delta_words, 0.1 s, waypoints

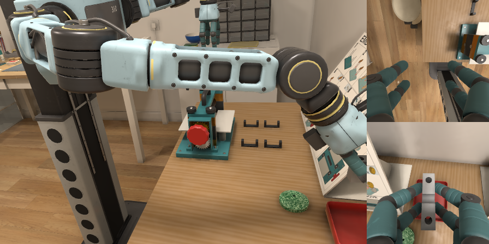R 286 304 365, 63 77 -7, -12 1 -99, 11, tips 19 -13 130, 19 15 130, -19 14 130, -19 -14 130. L 77 216 1006, 0 100 0, -25 0 -97, 61, tips 19 38 131, 19 -39 131, -19 -39 131, -19 39 131. Base. Camera 1257, -5 46 89, 99 10 0

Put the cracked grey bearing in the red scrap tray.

R down 80 tipaway 0 close 11t500523488i500465478m500464477r500534479 L right 0 cw 1t500499500i500500500m500499500r500500500 B500500500
